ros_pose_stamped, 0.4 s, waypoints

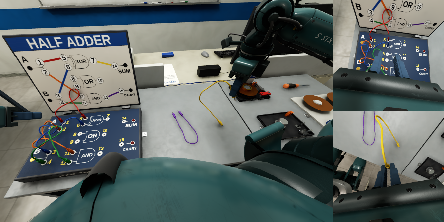R 304 -364 265, -5 -2 -100, 43 -91 0, 11. L 458 266 253, 59 -22 -77, -36 -93 0, 30. Base. Head -22 50. Camera 101 -29 536, 60 -24 -77, -38 -93 0
right_pose: {position: {x: 0.3037, y: -0.3639, z: 0.2654}, orientation: {x: 0.976, y: 0.218, z: -0.027, w: 0.006}}
right_gripper: {position: 0.0105}
left_pose: {position: {x: 0.4576, y: 0.2659, z: 0.2533}, orientation: {x: 0.926, y: -0.173, z: 0.330, w: 0.059}}
left_gripper: {position: 0.0296}
base: {forward: 0.0000, left: 0.0000, turn_left: 0.000}
head: {pan: -0.389, tilt: 0.872}

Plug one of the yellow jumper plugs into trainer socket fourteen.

right_pose: {position: {x: 0.3118, y: -0.3453, z: 0.3568}, orientation: {x: 0.976, y: 0.183, z: 0.114, w: -0.022}}
right_gripper: {position: 0.0000}
left_pose: {position: {x: 0.4576, y: 0.2660, z: 0.2533}, orientation: {x: 0.926, y: -0.173, z: 0.330, w: 0.059}}
base: {forward: -0.0001, left: 0.0002, turn_left: 0.000}
